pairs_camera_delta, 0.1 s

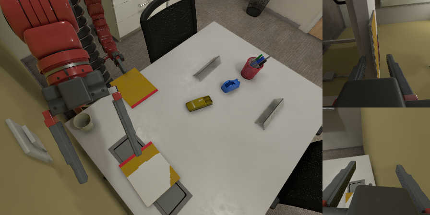R -83 86 288, 35 92 16, -89 38 -26, 80. L -208 -200 1033, 51 77 -38, 5 -47 -88, 40. Camera 825, 4 -48 -88

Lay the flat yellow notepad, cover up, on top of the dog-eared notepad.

R: position x=+0 y=+0 z=+0 | L: position x=+12 y=+16 z=-7 rotation rx=+0.1 ry=-0.2 rz=+0.0
